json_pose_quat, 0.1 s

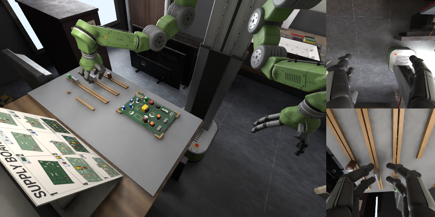R 522 -446 80, -4 -30 -95, 99 -10 -1, 26, tips 19 -21 146, 18 21 146, -18 21 147, -18 -21 146. L 370 379 117, 0 0 -100, 0 -100 0, 126, tips 18 74 147, 18 -74 147, -18 -74 147, -18 74 147. Base. Camera 844 175 579, -56 -33 -76, -57 82 5
{"right": {"position": [0.522, -0.446, 0.080], "rotation": [0.099, 0.734, 0.662, -0.118], "gripper": 0.026, "thumb": [0.019, -0.021, 0.146], "index": [0.018, 0.021, 0.146], "middle": [-0.018, 0.021, 0.147], "ring": [-0.018, -0.021, 0.146]}, "left": {"position": [0.370, 0.379, 0.117], "rotation": [0.000, -1.000, 0.000, 0.000], "gripper": 0.126, "thumb": [0.018, 0.074, 0.147], "index": [0.018, -0.074, 0.147], "middle": [-0.018, -0.074, 0.147], "ring": [-0.018, 0.074, 0.147]}, "base": [0.000, 0.000, 0.000]}

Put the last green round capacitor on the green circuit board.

{"right": {"position": [0.540, -0.511, 0.080], "rotation": [0.107, 0.719, 0.677, -0.117], "index": [0.018, 0.021, 0.147], "ring": [-0.018, -0.021, 0.147]}, "left": {"position": [0.370, 0.378, 0.117], "rotation": [0.001, -1.000, 0.000, 0.001]}}
